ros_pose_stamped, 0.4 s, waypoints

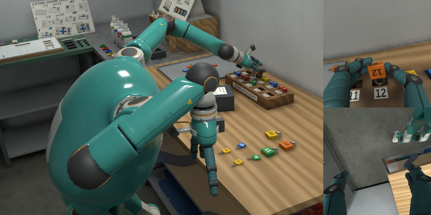R 203 -464 254, 0 0 -100, 0 100 0, 126, tips 0 -75 146, 12 74 147, -12 74 147. L 714 496 93, 81 26 -53, 15 -96 -24, 28, tips 0 24 145, 12 -18 145, -12 -25 147. Base. Camera 25 -1228 818, 10 89 -45, 99 -15 -8
right_pose: {position: {x: 0.2026, y: -0.4639, z: 0.2540}, orientation: {x: 0.000, y: -1.000, z: 0.000, w: 0.000}}
right_gripper: {position: 0.1261}
right_thumb: {thumb_x: 0.0000, thumb_y: -0.0749, thumb_z: 0.1456}
right_index: {index_x: 0.0115, index_y: 0.0736, index_z: 0.1467}
right_middle: {middle_x: -0.0115, middle_y: 0.0736, middle_z: 0.1467}
left_pose: {position: {x: 0.7139, y: 0.4961, z: 0.0929}, orientation: {x: -0.875, y: -0.008, z: -0.464, w: 0.142}}
left_gripper: {position: 0.0285}
left_thumb: {thumb_x: 0.0000, thumb_y: 0.0238, thumb_z: 0.1454}
left_index: {index_x: 0.0115, index_y: -0.0182, index_z: 0.1448}
left_middle: {middle_x: -0.0115, middle_y: -0.0254, middle_z: 0.1473}
base: {forward: 0.0000, left: 0.0000, turn_left: 0.000}

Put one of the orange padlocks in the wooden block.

right_pose: {position: {x: 0.2032, y: -0.4649, z: 0.2540}, orientation: {x: 0.000, y: -1.000, z: 0.000, w: 0.000}}
left_pose: {position: {x: 0.6984, y: 0.4935, z: 0.0929}, orientation: {x: -0.874, y: -0.004, z: -0.465, w: 0.138}}
left_gripper: {position: 0.0146}
left_thumb: {thumb_x: 0.0000, thumb_y: 0.0171, thumb_z: 0.1435}
left_index: {index_x: 0.0115, index_y: -0.0179, index_z: 0.1447}
left_middle: {middle_x: -0.0115, middle_y: -0.0147, middle_z: 0.1446}
base: {forward: 0.0003, left: -0.0004, turn_left: 0.000}
